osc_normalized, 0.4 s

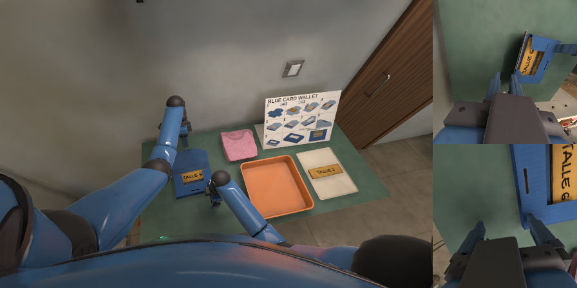R 339 43 38, -2 17 -98, 96 29 3, 93. L 574 197 140, -25 -8 -97, -92 -30 26, 22. Base. Camera 97 5 890, 54 4 -84, 7 -100 0

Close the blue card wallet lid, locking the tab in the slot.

[0.000, 0.000, 0.000, 0.000, 0.000, 0.000, -0.99, -0.228, -0.072, -0.087, 0.062, -0.213, 0.001, 0.53, 0.000, 0.000, 0.000]
